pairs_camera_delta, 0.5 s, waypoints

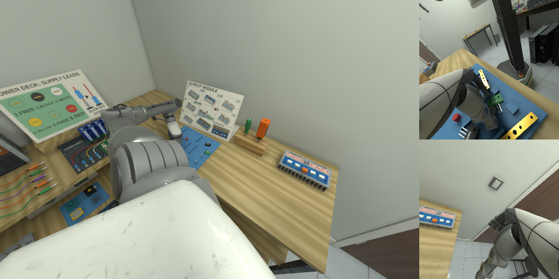R 474 107 254, 0 71 70, 89 -32 32, 104, tips 9 -10 133, 25 112 135, 7 113 135, -11 113 131. L -223 36 888, -10 79 61, -61 -54 59, 14, tips 16 -30 122, 18 -72 123, 7 -47 80, -11 -43 72. Base. Head 63 45. Camera 661, 0 -71 -70

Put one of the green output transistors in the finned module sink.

R: position x=+0 y=+0 z=+0 rotation rx=+0.1 ry=+0.0 rz=+0.0 | L: position x=+0 y=+2 z=+1 rotation rx=+0.1 ry=+0.0 rz=+0.0 grip=-1 thumb thumb_x=+0 thumb_y=-1 thumb_z=+0 index index_x=+0 index_y=+0 index_z=+0 middle middle_x=+0 middle_y=+0 middle_z=+0 ring ring_x=+0 ring_y=+0 ring_z=+0 | base forward=+0 left=+0 turn_left=+0.0
